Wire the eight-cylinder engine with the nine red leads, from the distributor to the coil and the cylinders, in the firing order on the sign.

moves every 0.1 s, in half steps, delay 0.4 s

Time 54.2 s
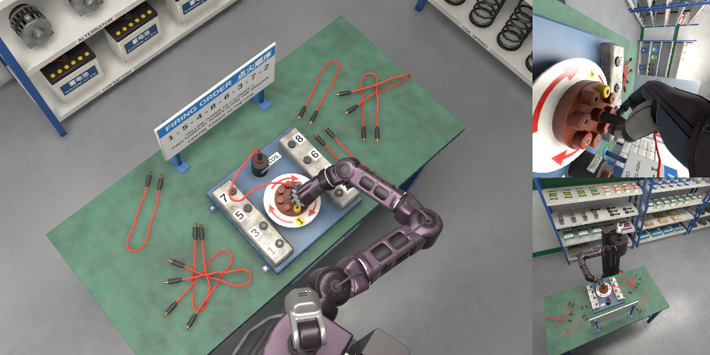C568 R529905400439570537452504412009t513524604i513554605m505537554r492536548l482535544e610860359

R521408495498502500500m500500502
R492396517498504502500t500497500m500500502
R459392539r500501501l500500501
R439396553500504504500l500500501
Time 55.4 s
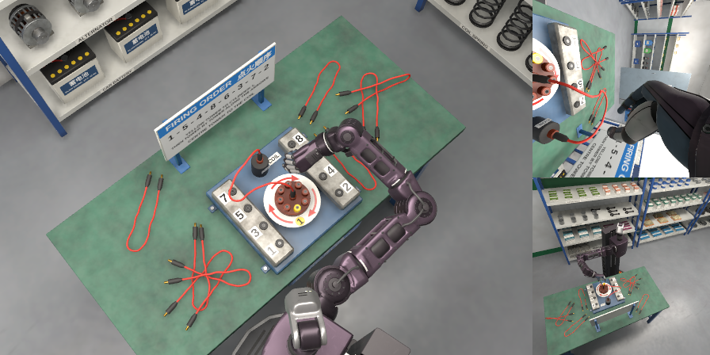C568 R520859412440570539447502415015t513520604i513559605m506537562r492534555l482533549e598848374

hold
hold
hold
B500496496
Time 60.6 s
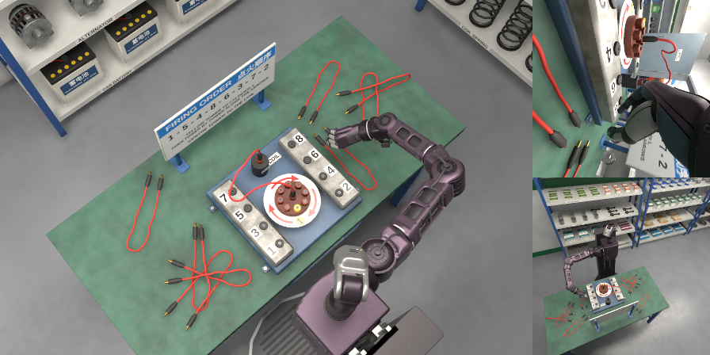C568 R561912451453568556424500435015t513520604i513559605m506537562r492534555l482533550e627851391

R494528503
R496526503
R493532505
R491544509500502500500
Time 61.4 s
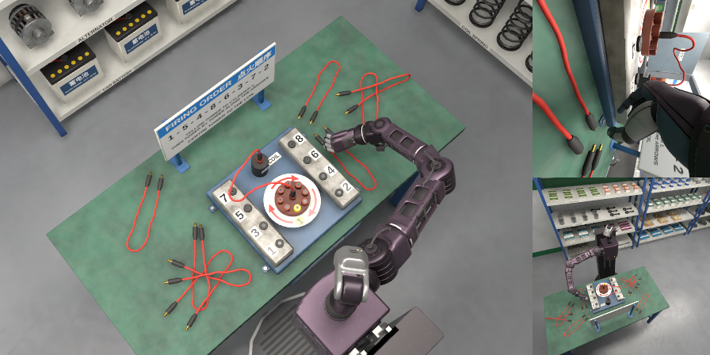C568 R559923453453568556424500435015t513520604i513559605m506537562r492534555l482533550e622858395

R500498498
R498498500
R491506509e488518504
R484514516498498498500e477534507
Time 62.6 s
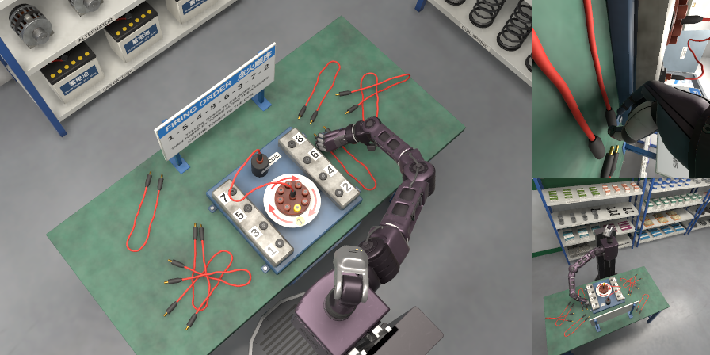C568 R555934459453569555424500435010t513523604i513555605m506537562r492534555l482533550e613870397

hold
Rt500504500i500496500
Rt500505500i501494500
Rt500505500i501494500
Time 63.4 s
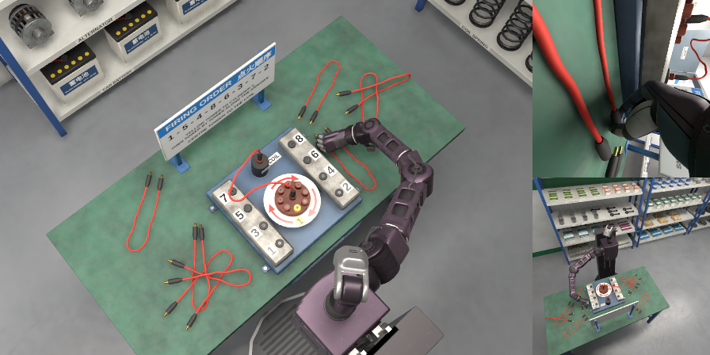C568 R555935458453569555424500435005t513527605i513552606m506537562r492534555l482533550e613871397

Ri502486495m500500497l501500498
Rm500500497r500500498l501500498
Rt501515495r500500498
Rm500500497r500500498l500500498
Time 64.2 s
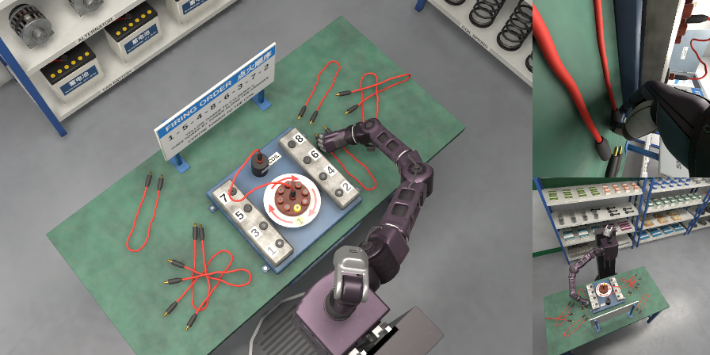C568 R555935459453569555424500435003t513528604i513550605m506537557r492534551l483533546e613871397

hold
Rm500501498r500501499l500501499
hold
hold
R498474498496504497500t502517494i503482493r500501499l500501499
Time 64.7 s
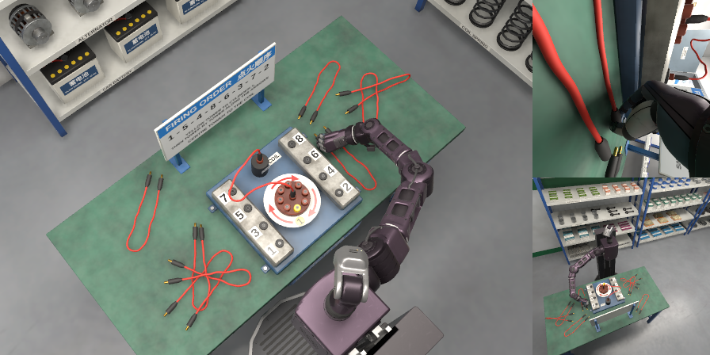C568 R555935458453569555424500435003t513528604i513550605m506537554r492534549l482533544e613871397

R498448498493508495500t503526488i505474487m500500501e522474495
R492428499484520488500t504528487i506473486e527460494
R486428498474530483500i506473486r499501499
R480434499465540480500
R480446501461544481500
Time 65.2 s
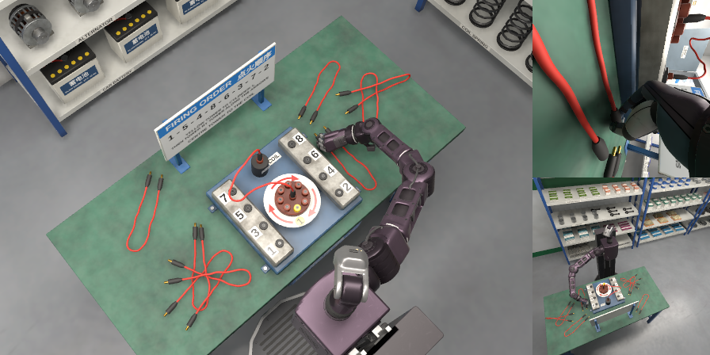C568 R555931458456571554422500437003t513528604i513550605m506538552r492535548l482535543e615868397

R480458501459544481500
R480464501457544483500
R480466501458544487500
R480468501457544492500
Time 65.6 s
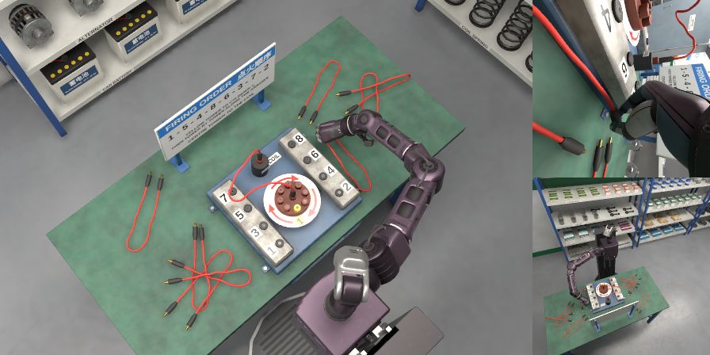C568 R552919458477585547410500456003t513529604i513550605m506538553r491536547l482535543e617861397

R480470501455544494500
R480470501455544498500
R482470500456544500500
R484470500456544504500
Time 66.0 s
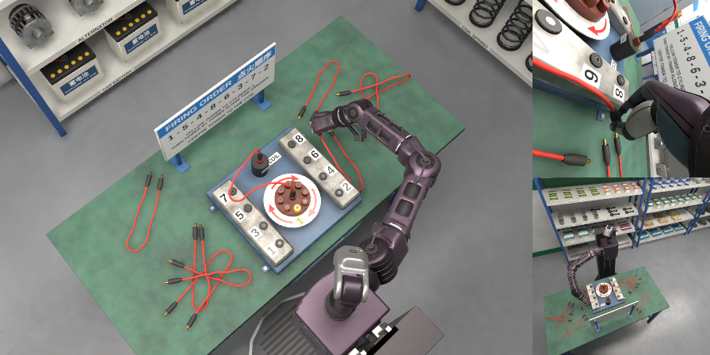C568 R550913458496597525401500483003t513529604i513550605m506538553r491536547l482535543e612859401

R484472500457544508500
R484474500459544509500
R484476500457544514500
R484476498458544516500
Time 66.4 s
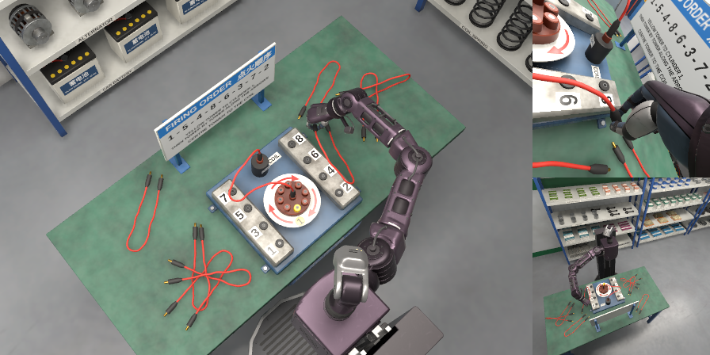C568 R546908457499600496401500512003t512529604i513550605m506538553r491536547l482535543e606858404

R483478496460542519500
R481482492462542521500
R480486488465542525500e521502491
R476494483467542525500e528504486
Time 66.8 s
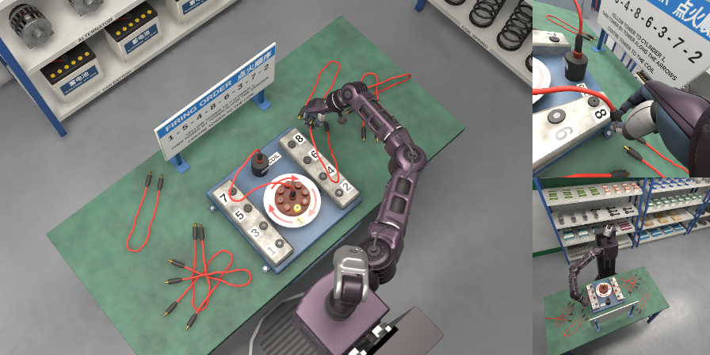C568 R543903457487595471408500540003t512529604i513550605m506538553r491536547l482535543e603859405

R468510474473536524500e530504486
R459528465478528519500e522514487
R459538461486518514500
R463536466493512509500
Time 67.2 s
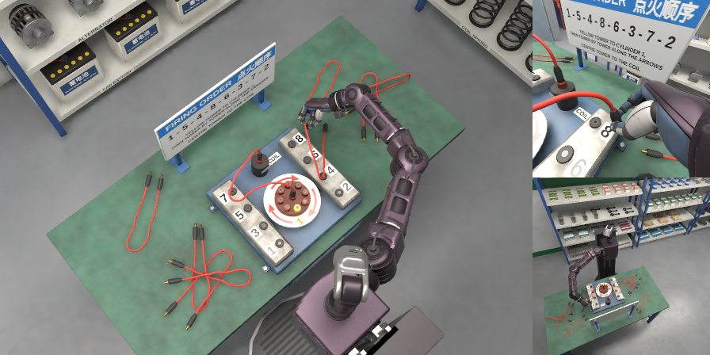C568 R538900455463582456423500564003t512529604i513550605m506538553r491536547l482535543e607859404

R479524479
R491510489
R497500496500500500500
hold
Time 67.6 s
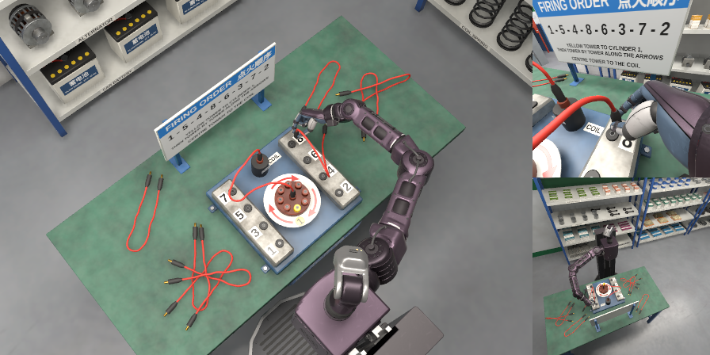C568 R531906449449572454433500574003t512529604i513550605m506538553r491536547l482535543e610862401

hold
hold
Rt507528487m500500499
hold
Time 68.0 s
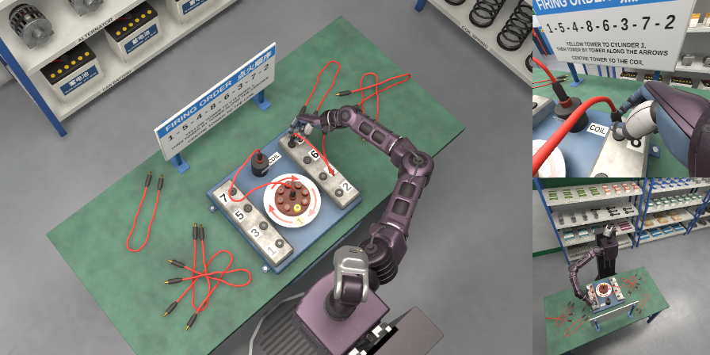C568 R530907448448572454434500575003t512529604i513550605m506538553r491536547l482535543e610862401

hold
R499506496
R499516496
R499522496
R500522498
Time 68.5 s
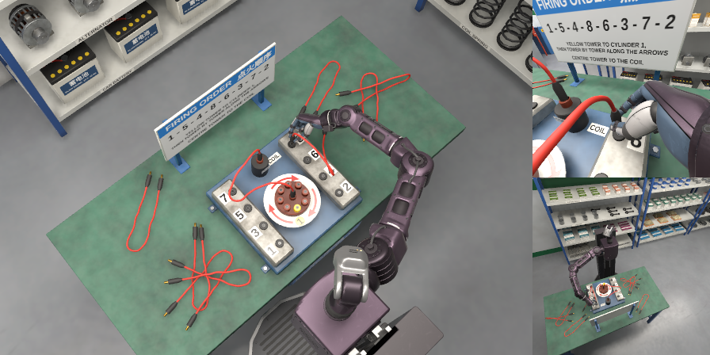C568 R530907448448572454434500575003t513529604i513550605m506538552r491536547l482535543e610862401

R500514498
Rt502527487
hold
hold
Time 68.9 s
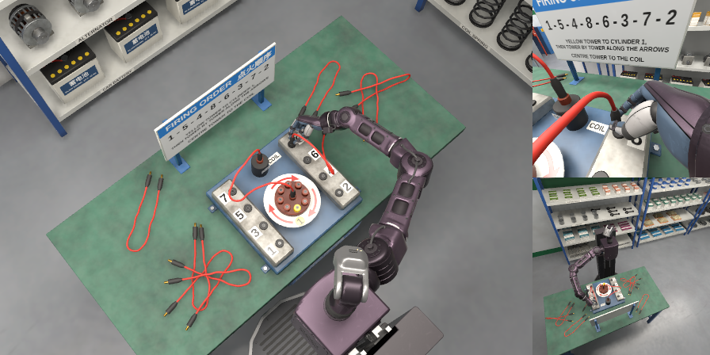C568 R530910448448572454434500575003t514529604i513550605m506538552r491536547l482535543e610864401

hold
hold
hold
hold
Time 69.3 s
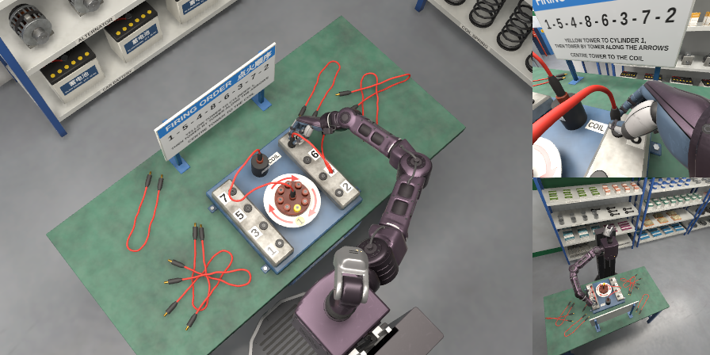C568 R530911448447572454434499575002t516529604i513550605m506538552r491536547l482535543e609864401

R498500498
R498494500t500527487i506472485
R498498502500500500500
R498504502
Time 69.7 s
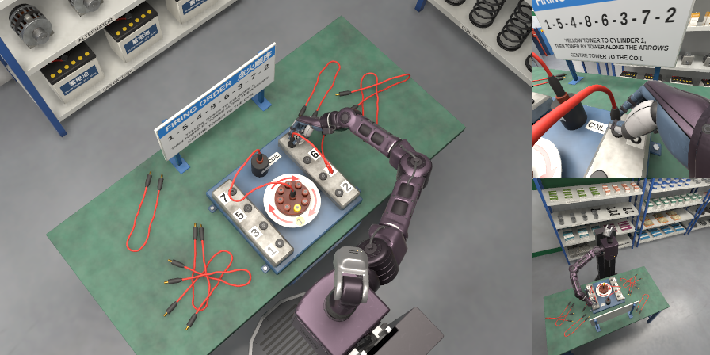C568 R530911448447572454434499575002t516529604i513550605m506538552r491536547l482535543e609864401

R500510500
R500512498
R500510498
hold
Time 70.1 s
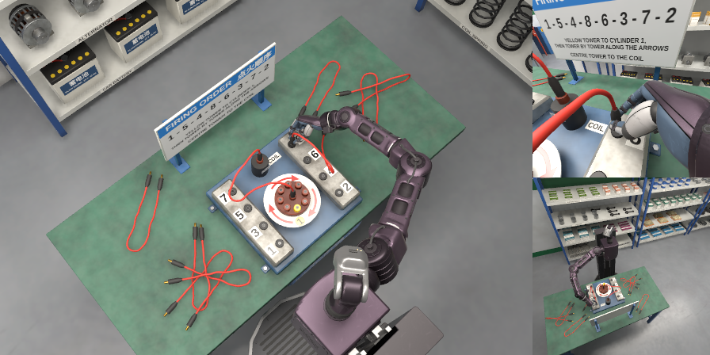C568 R530910449448572454434499575003t513529604i513550605m506538552r491536547l482535543e609864401

hold
hold
hold
hold
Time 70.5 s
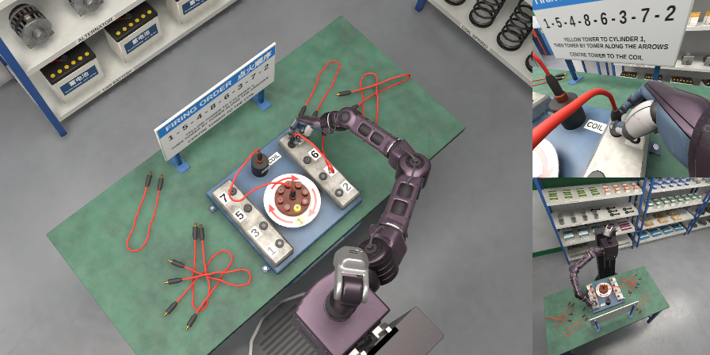C568 R530912448447572454434499575003t513529604i513550605m506538552r491536547l482535543e609865401

R499512496t502526488i505473486
R499520496t502524489i505474487
R501526494
R501530494t501523490i504475488
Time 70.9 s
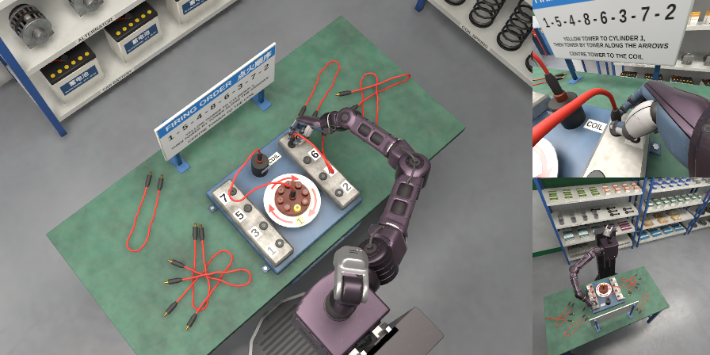C568 R530912448447572454434499575003t513529604i513550605m506538552r491536547l482535543e609865401

Ri504476488
R499520494t500522491
Rt501523490i504476489
hold
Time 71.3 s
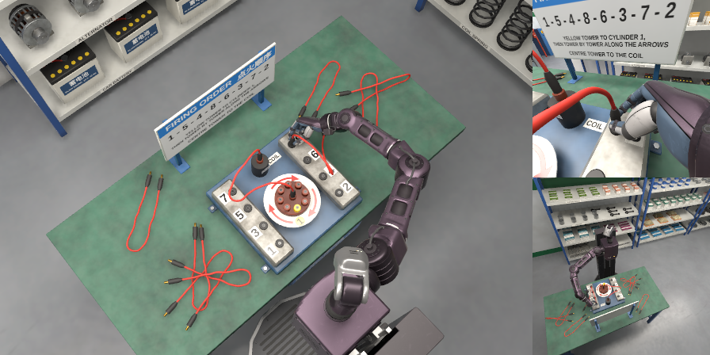C568 R530914448447572455434498575003t514529604i514550605m506538552r491536547l482535543e608866401

hold
R499510496
R499502496
R497496496
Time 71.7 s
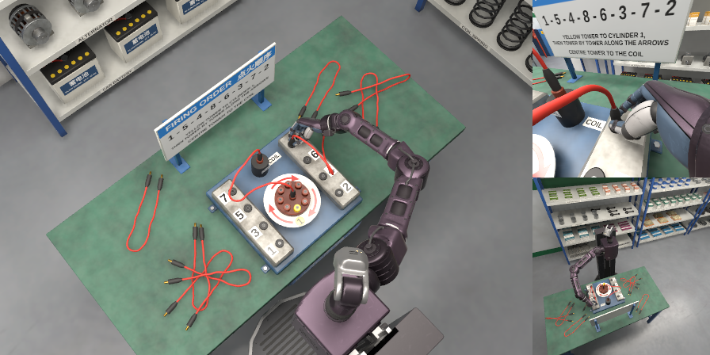C568 R530914448446571455434498575002t515529604i513551605m506538552r491536547l482535543e608867401

R497492496
R498492498
hold
hold
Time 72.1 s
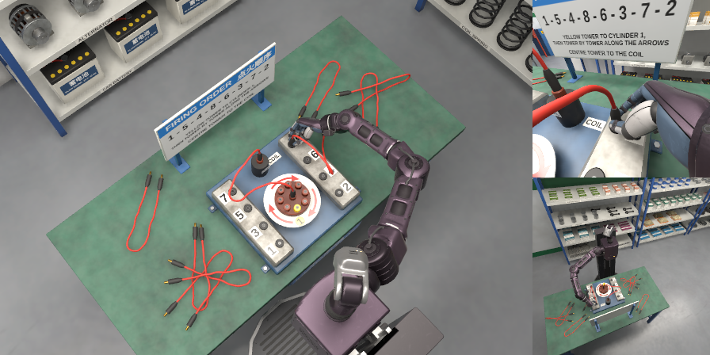C568 R530914448447572455434499575002t514529604i513551605m506538552r491536547l482535543e609866401

R500494498i505477489
hold
Rt502512496i502488496
Rt501500500i500500501
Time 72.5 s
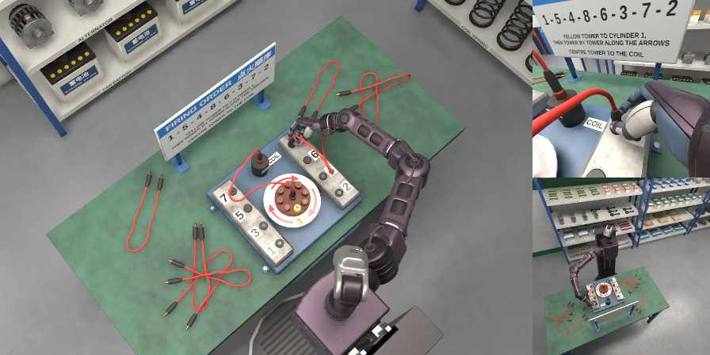C568 R530913448448572454434499575003t513529604i513551605m506538552r491536547l482535543e609866401

Rt500498500i500502500
Rt501496500i500504500
R499498496i500503499
Rt500498500
Rm500499504r500498502l500499501
Rm500499505r500498505l500498504
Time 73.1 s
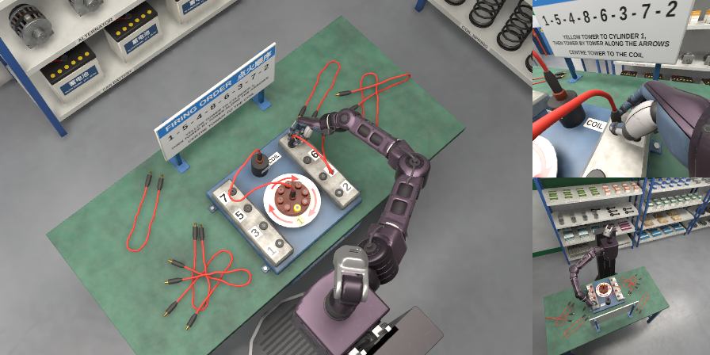C568 R530913448447572454434499575006t512526604i513553606m506538552r491536547l482535543e609865401

R506490503m499500506r500499504l500499503
R518472516502498498500m500498504r500500503l501498503
R534452526503496494500m500500505r500500502l501499504
R549436532505492489500m500499503
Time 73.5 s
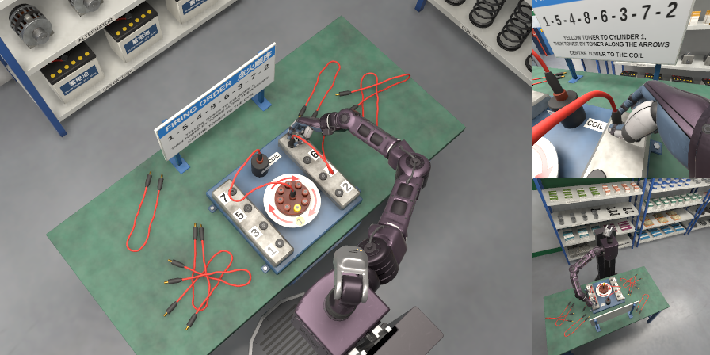C568 R530913448447572454434499575010t513524604i513555605m506537554r491535548l482535543e609865401

R561434522510482483500t500496500i500503500r500500502
R571444503516472472500m500500502r500500502
R570460481522464465500
R564474467525460462500m500501501r500500502
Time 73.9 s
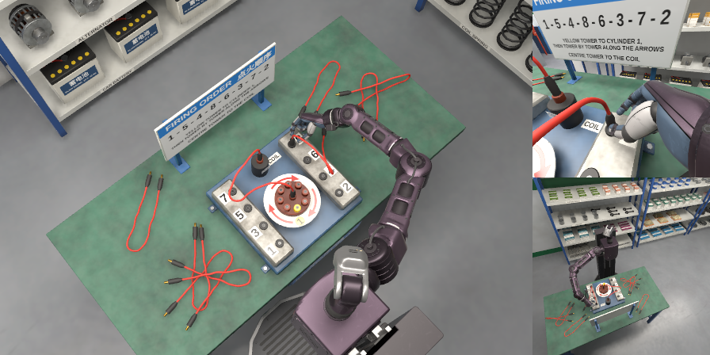C568 R534907452450574454433500574009t513524604i513556605m506536560r491534552l482532548e610862402

R554486467528458464500
R543498474530456466500
R529508488532456470500e504486499
R516518502533456472500e491490507
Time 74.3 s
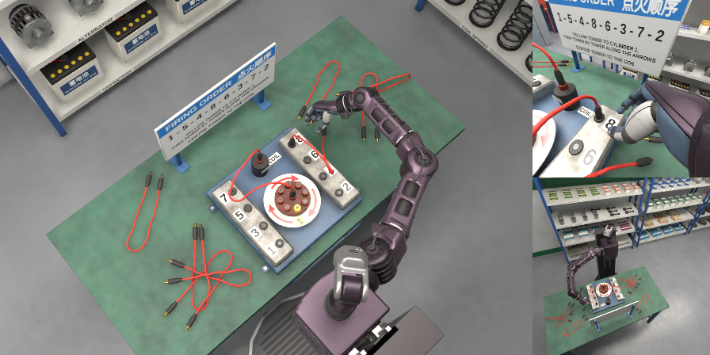C568 R548898452473586456421506561014t512520604i513558605m506536562r491534554l482532550e613856401

R502526518535456473500e478498513
R490536532535456475500e464510519
R479544543537454477500
R474550550538454481500
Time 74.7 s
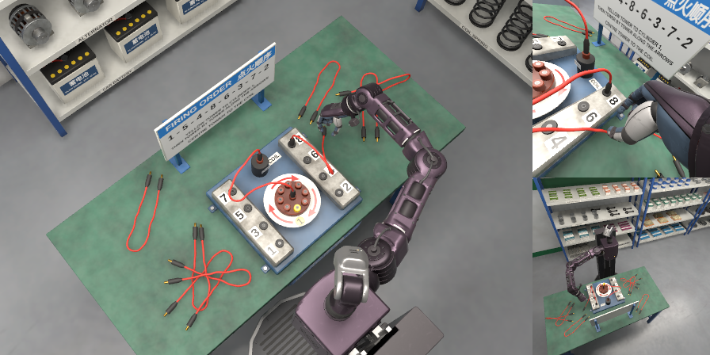C568 R557898449503596472409514538015t512520604i513559605m506537562r491534555l482532550e615853400

R476556550536456483500
R483566541535460487500
R493572525529466490500
R503566510520478495500
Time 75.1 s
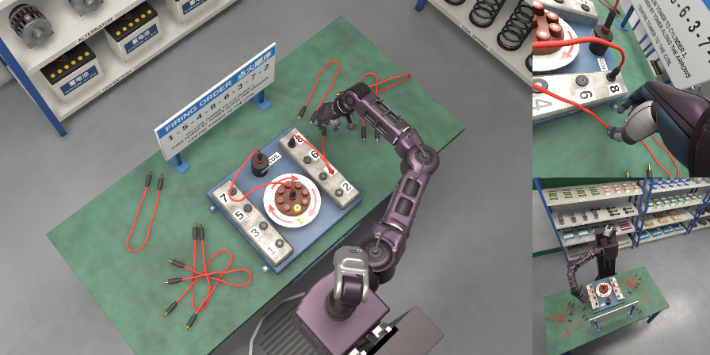C568 R556906456523597498404523514015t512520604i513559605m506537562r491534555l482532550e607855404

R508548499512488498500
R505524495
hold
hold
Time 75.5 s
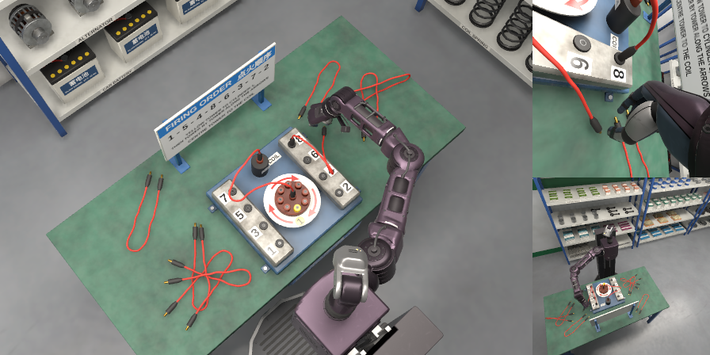C568 R553918465527593524405529495015t512520604i513559605m506537562r491534555l482532550e602860405

hold
R503512506502500500500
R508526511506502499500
R509538511508502499500
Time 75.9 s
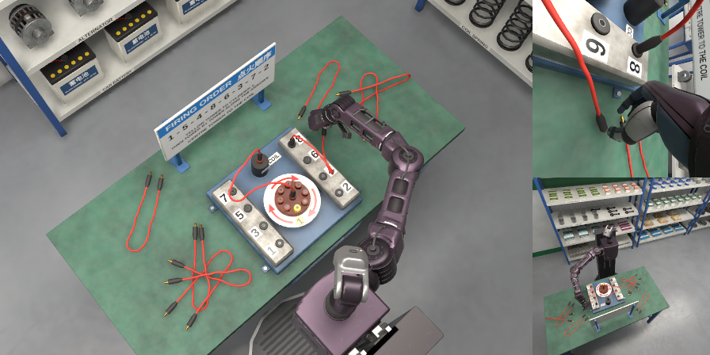C568 R554923465527592529405530493015t512520604i513559605m506537562r491534555l482532550e603861405

R511540507t500501500i500499500
R510534499504500499500t500506499i500494499m500500499r500500499
R507524493t500501500i500499500m499500500r501500500
R503512490t501506499i501495499m500500499r500500499
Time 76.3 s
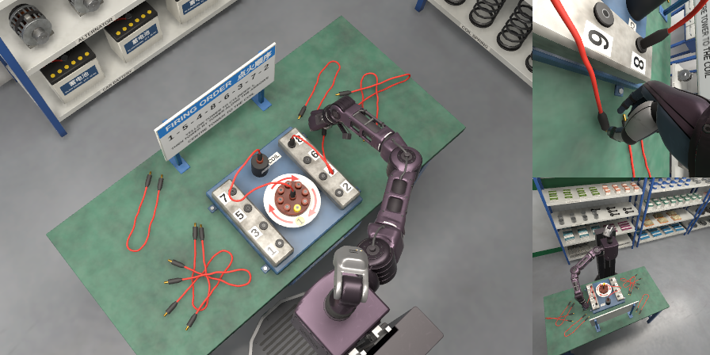C568 R555927466527591531405530495015t512520604i513559605m506537562r491534555l482532550e602863405

Rt500498500i500501500m500500501r500500501
Rt500504499i500495499m500500499r499500500
Rt500502501i500498501m500500501r500500501
Rt500502501i500498501
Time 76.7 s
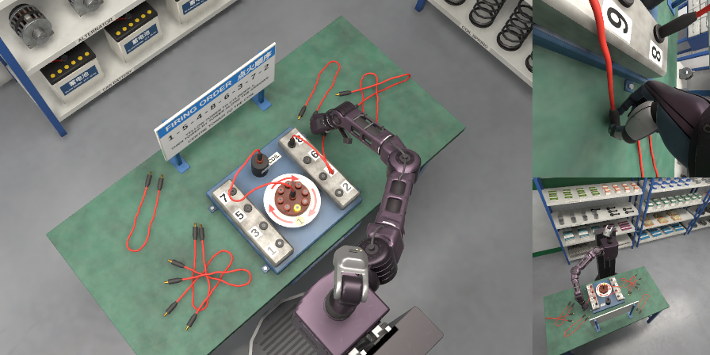C568 R557933466527591532405530495010t513523604i513556605m505537562r492534555l482532550e603865404

Rt500502501i500497501
Rt500504500i500495500
Rt500505500i500494500
Rt500504499i500495499
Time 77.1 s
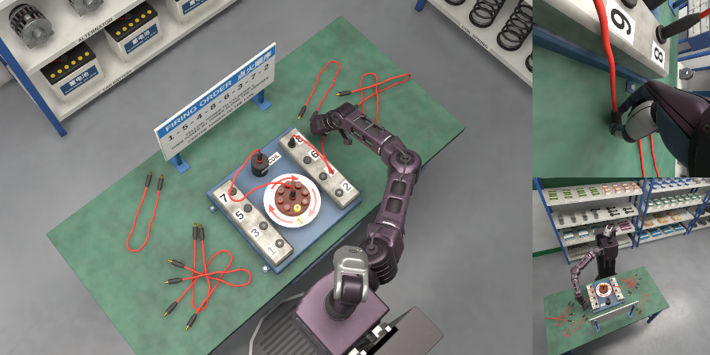C568 R557933466527591532405530495006t513526604i513553606m505537562r492534556l482532550e603865404

Rt501510497i502490496m500500498r500500498l500501499
Rt502515494i503485493m500500497l501500498
Rt502516494i503485494r500500497
R500498498t501517494i502484494m500500497l501500498
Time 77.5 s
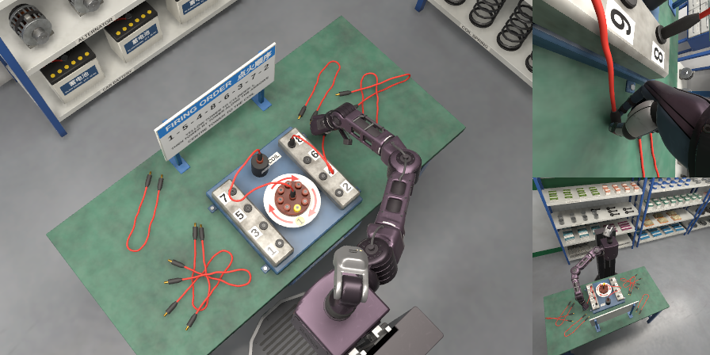C568 R557933466527591532405530495005t513527605i513551607m505537563r492534556l482532550e603865404

Rm500500497r500500498l500500498
Rt501516495r500500498l500500498
Rt502516495m500500497r500500498l500500498
hold
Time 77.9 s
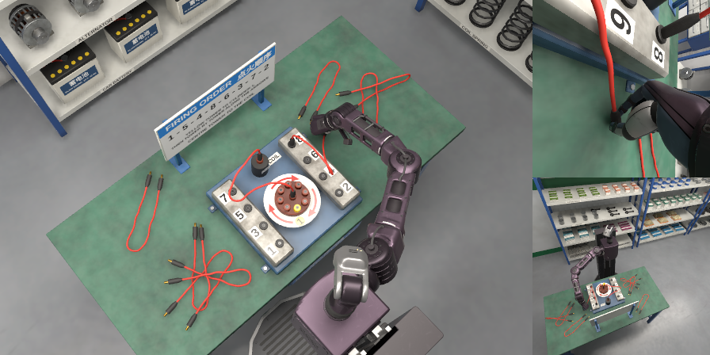C568 R557933466527591532405530495003t513528604i513550605m505537560r492534553l483533548e603865404

R500484498498502500500t503523491i504477490m500500497r500500498l500501498
R500458498496504501500t504529486i506472485r500500498
R493426491490508501500m500500498
R483402476480512505500t504530486i505472485m500501498r500501498l500501499
R468390458469518510500t504529486
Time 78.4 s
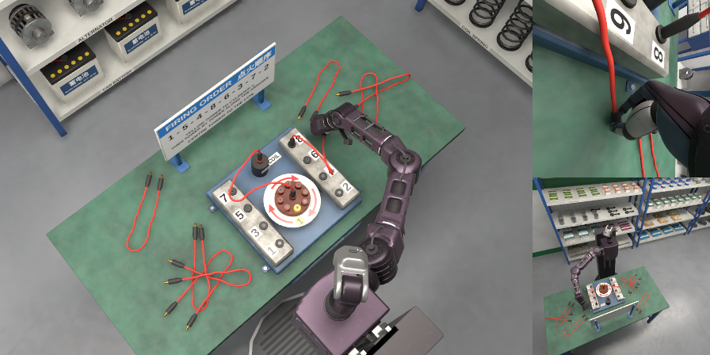C568 R557933466527591532405530495003t512528605i513550606m505537556r492533551l482533545e603865404

R456388439459526513500e501460506
R444394425454528516500
R438400415448530519500
R438412413446528521500r499501499l500501499e497478504
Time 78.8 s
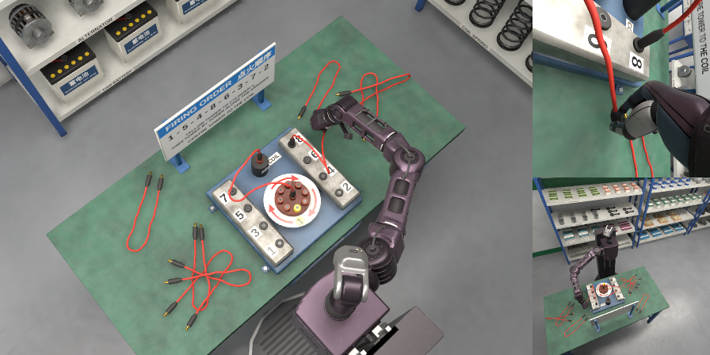C568 R555919463527594523404528498003t513528604i513550606m506538553r492534548l482534544e605859404

R436426412445530523500e504482499
R435448408445528525500e510492497
R435470404443528528500
R437490403447524529500
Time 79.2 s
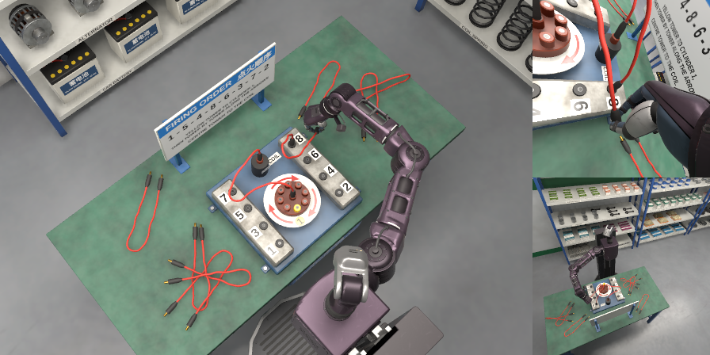C568 R545899448518598489402519509003t513528604i513550606m506538553r492534548l482535543e605854405

R439506401451522529500
R447524404461518523500
R458540413472512518500
R468546426483506512500
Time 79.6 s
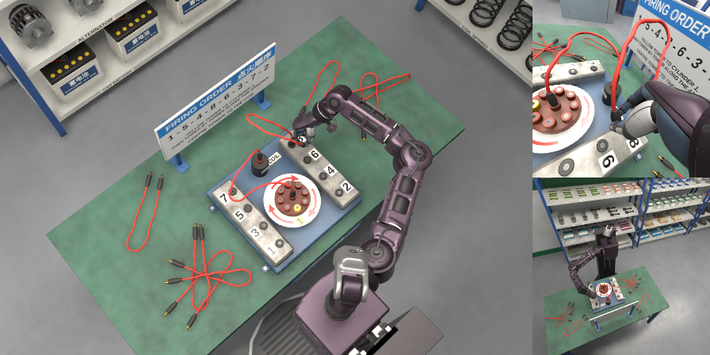C568 R532890430498589454403509522003t513528604i513550606m506538553r491535547l482535542e607854404

R476546439491504507500
R484536458495502505500
R493520477
hold
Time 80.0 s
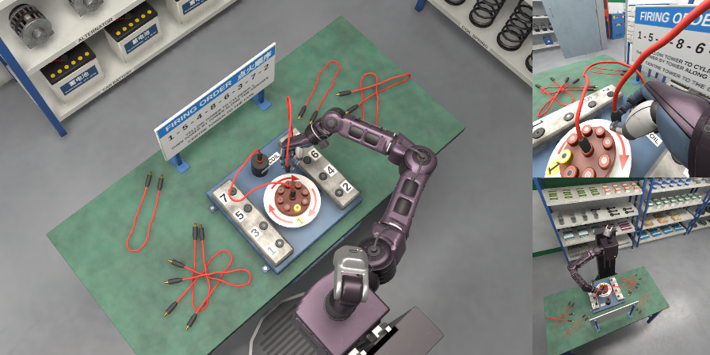C568 R523894413481575436405502530003t513528604i513550606m506538553r491535547l482535542e611858402

hold
hold
R498498498
hold
